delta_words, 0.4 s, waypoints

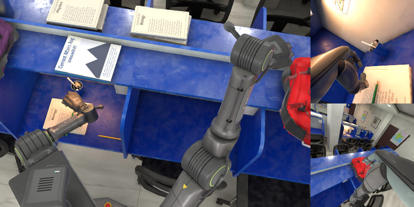R 333 800 527, 2 98 19, 87 -11 49, 114, tips 18 -13 147, 25 124 148, 5 125 149, -15 125 145, -33 123 122. L -410 1715 808, -46 88 11, 47 34 -82, 12, tips 21 -35 128, 21 -77 130, 7 -52 88, -12 -48 79, -25 -46 71. Camera 2563, 4 90 43, 100 -4 0

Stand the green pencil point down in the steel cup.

R right 0t500500500i500500500m500500500r500500500 L left 10 down 29 near 63 tipaway 10 ccw 23 tipright 17 open 1t500500500i500500500m500500499r500500499l500500499
